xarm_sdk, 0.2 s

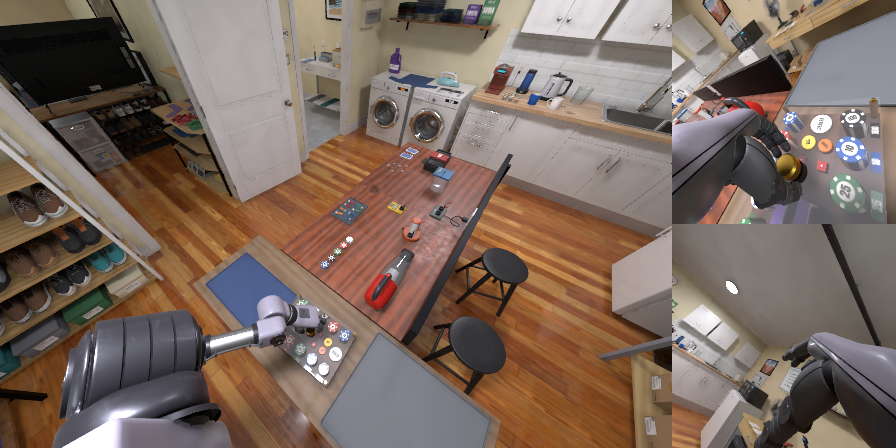R 317 -250 429, 88 0 -47, 47 0 88, 96, tips 15 -12 123, 26 105 124, 5 106 125, -16 106 122, -40 102 103. L 253 341 118, -1 0 -100, -94 33 1, 43, tips 15 -18 124, 23 -76 126, 5 -76 125, -11 -40 66, -27 -37 59. Base. Head 59 48. Camera 200 68 998, 34 57 -75, 86 -51 0
right.set_servo_cartesian([317.3, -250.2, 428.7, 118.2, 0.0, 89.9])
right.set_gripper_position(850)
right.move_thumb(15.0, -12.1, 123.1)
right.move_index(25.9, 105.4, 124.4)
right.move_middle(5.0, 106.4, 125.3)
right.move_ring(-16.1, 106.2, 121.7)
right.move_little(-39.7, 102.0, 103.2)
left.set_servo_cartesian([253.0, 340.7, 117.7, 179.3, -0.5, -109.6])
left.set_gripper_position(381)
left.move_thumb(15.0, -17.6, 124.5)
left.move_index(23.0, -75.6, 125.9)
left.move_middle(5.0, -75.6, 125.4)
left.move_ring(-11.3, -40.1, 65.7)
left.move_little(-27.0, -37.3, 59.2)
base.move(0.0, 0.0, 0.0)
head.move(59.2, 48.2)

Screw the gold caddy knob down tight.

right.set_servo_cartesian([317.4, -250.3, 428.8, 118.2, 0.0, 89.9])
right.move_thumb(15.0, -12.0, 123.1)
right.move_ring(-16.1, 106.2, 121.8)
left.set_servo_cartesian([252.9, 339.8, 117.5, 180.1, -0.1, -83.4])
left.move_thumb(14.8, -17.1, 124.5)
left.move_index(23.4, -75.8, 125.9)
left.move_middle(5.0, -74.8, 125.3)
left.move_ring(-11.4, -40.0, 65.8)
left.move_little(-27.3, -37.2, 58.9)
base.move(0.0, -0.1, 0.0)
head.move(59.1, 48.2)
